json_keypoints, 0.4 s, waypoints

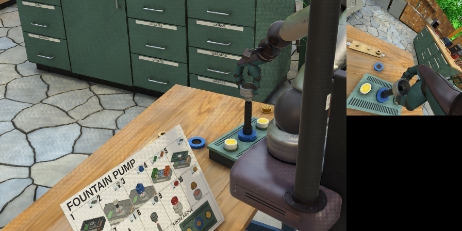R 382 -245 239, -1 -2 -100, 98 -20 0, 43, tips 15 17 124, 24 74 125, 6 75 125, -9 34 68, -19 34 62. Base. Camera -495 982 1017, 61 -61 -50, -73 -68 -4
{"arm": {"points": [383.1, -242.5, 359.2, 351.7, -238.7, 239.2, 413.2, -251.1, 239.1], "thumb": [14.8, 16.5, 124.3], "index": [24.0, 73.9, 125.4], "middle": [6.0, 74.6, 125.3], "ring": [-9.1, 33.6, 68.1], "little": [-18.8, 33.9, 61.6]}, "base": [0.0, 0.0, 0.000]}

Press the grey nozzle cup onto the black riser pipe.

{"arm": {"points": [382.2, -243.9, 343.3, 358.9, -240.7, 223.2, 405.5, -250.1, 223.3], "thumb": [18.2, 58.6, 109.4], "index": [20.9, 51.1, 118.4], "middle": [5.8, 52.2, 117.1], "ring": [-9.4, 33.8, 66.7], "little": [-17.8, 34.1, 62.3]}, "base": [0.5, -0.6, 0.000]}
